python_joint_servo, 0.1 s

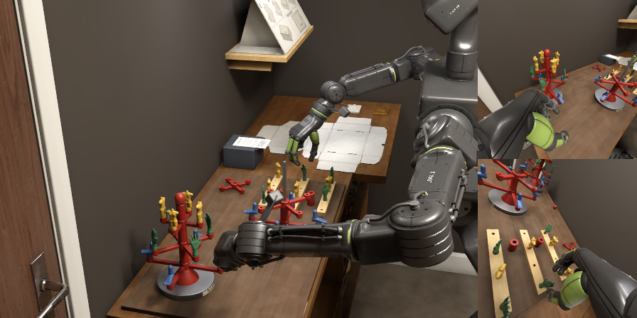R joints 50 79 -67 109 86 -41 -14, 433 -319 97, 0 0 -100, 77 64 0, 34, tips 15 22 124, 23 72 125, 7 72 125, -10 40 66, -21 40 59. L joints 42 86 -58 96 136 -48 -21, 415 351 165, -19 -58 -79, -95 31 0, 23, tips 15 -20 125, 15 -73 125, 7 -43 74, -10 -41 66, -22 -39 60. Torso joints 450. Base. Camera 82 1457 926, 27 -87 -42, -96 -29 -3
right.servo_j([0.867, 1.371, -1.163, 1.910, 1.502, -0.715, -0.242])
right.gripper.move(0.034)
right.move_thumb(0.015, 0.022, 0.124)
right.move_index(0.023, 0.072, 0.125)
right.move_middle(0.007, 0.072, 0.125)
right.move_ring(-0.010, 0.040, 0.066)
right.move_little(-0.021, 0.040, 0.059)
left.servo_j([0.740, 1.508, -1.006, 1.679, 2.366, -0.840, -0.372])
left.gripper.move(0.023)
left.move_thumb(0.015, -0.020, 0.125)
left.move_index(0.015, -0.073, 0.125)
left.move_middle(0.007, -0.043, 0.074)
left.move_ring(-0.010, -0.041, 0.066)
left.move_little(-0.022, -0.039, 0.060)
torso.move(0.450)
base.move(0.000, 0.000, 0.000)

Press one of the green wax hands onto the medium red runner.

right.servo_j([0.862, 1.369, -1.165, 1.906, 1.500, -0.709, -0.245])
right.gripper.move(0.032)
right.move_thumb(0.015, 0.024, 0.124)
right.move_index(0.023, 0.070, 0.125)
right.move_middle(0.007, 0.069, 0.125)
right.move_little(-0.022, 0.040, 0.059)
left.move_thumb(0.015, -0.021, 0.125)
left.move_index(0.016, -0.073, 0.125)
left.move_middle(0.006, -0.044, 0.074)
left.move_little(-0.021, -0.039, 0.059)
